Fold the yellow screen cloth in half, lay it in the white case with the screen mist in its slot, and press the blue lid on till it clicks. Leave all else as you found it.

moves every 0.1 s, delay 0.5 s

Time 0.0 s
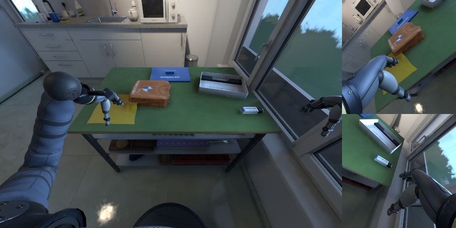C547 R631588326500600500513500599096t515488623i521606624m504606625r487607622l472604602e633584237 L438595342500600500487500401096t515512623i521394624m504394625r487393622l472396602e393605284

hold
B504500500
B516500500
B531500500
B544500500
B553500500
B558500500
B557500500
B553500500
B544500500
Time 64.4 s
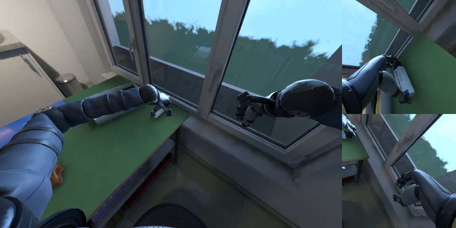C547 R565589326500600500513500599022t515528624i523566625m506566626r490540566l478539559e632548260 L483616372474594521438500422096t516516621i521386620m504386622r487395622l472398603e405575314

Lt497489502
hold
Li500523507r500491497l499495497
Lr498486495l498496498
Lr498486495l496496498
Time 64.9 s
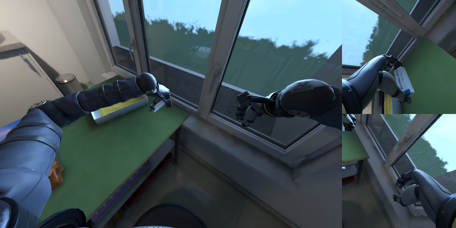C547 R565589326500600500513500599022t515528624i523566625m506566626r490540566l478539559e632548260 L483608372473594521438500422096t515516621i521386620m504386622r487395622l472398603e406571315

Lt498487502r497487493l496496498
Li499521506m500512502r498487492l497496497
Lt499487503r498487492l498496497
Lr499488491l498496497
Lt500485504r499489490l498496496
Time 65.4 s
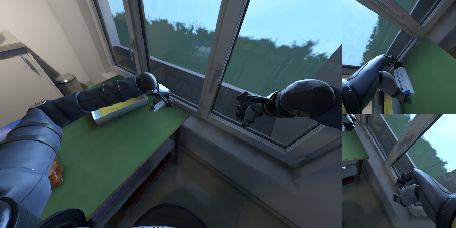C547 R565589326500600500513500599022t515528624i523566625m506566626r490540566l478539559e632548260 L483608372473594521438500422096t515517620i522387621m504387622r486382617l469394601e406571315

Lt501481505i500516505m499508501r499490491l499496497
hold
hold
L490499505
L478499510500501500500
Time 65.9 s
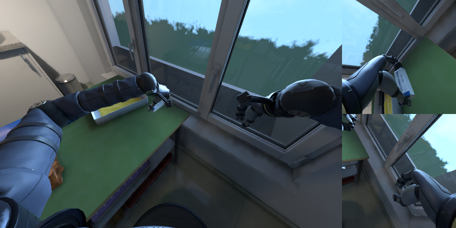C547 R565589326500600500513500599022t515528624i523566625m506566626r490540566l478539559e632548260 L483608372473594521438500422096t514521618i521391622m504391624r483362604l465387597e406571315

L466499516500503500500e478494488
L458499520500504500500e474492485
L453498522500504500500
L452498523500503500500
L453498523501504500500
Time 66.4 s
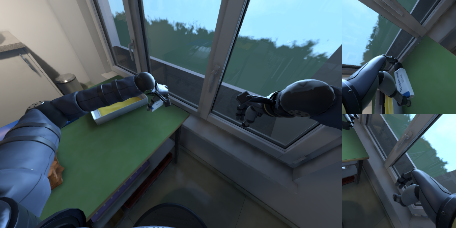C547 R565589326500600500513500599022t515528624i523566625m506566626r490540566l478539559e632548260 L479608375474594521437500422096t514522617i521390622m504390623r482356599l465385594e403571313

L453499523501504500500
L452498523500504500500
L452498523500504500500
L453498523500504500500
L453498522500503500500e497495498
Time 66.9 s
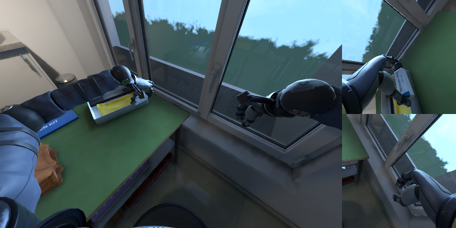C547 R565589326500600500513500599022t515528624i523566625m506566626r490540566l478539559e632548260 L454607386475594523432500427096t514521617i521390622m504390623r482356599l465385594e390568305

L452498523501503500500
L452498523501504500500
L456499521500504501500
L461500519500504501500
L475506512
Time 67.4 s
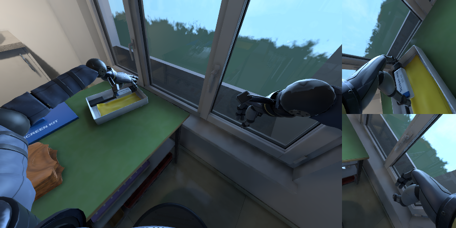C547 R565589326500600500513500599022t515528624i523566625m506566626r490540566l478539559e632548260 L429606399477594525427500432096t514521617i521390622m504390623r482356599l465385594e386566301

L488512505
L496510501
hold
hold
hold
